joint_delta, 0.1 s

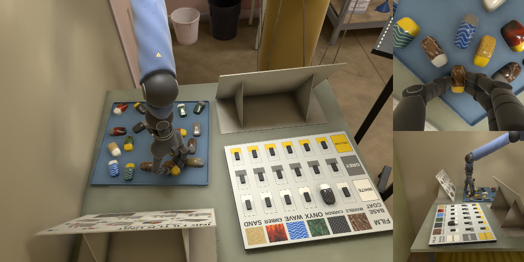R joints 93 54 -121 70 -64 11 -23, 818 -646 28, -1 0 -100, -66 75 1, 25, tips 0 -24 177, 15 23 178, -15 23 178. Torso joints 843. Base. Camera 1343 -518 886, -61 -4 -79, 2 100 -6

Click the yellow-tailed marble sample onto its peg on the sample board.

R500500500500500500500484t500527488i500479492m500480493 B500500500
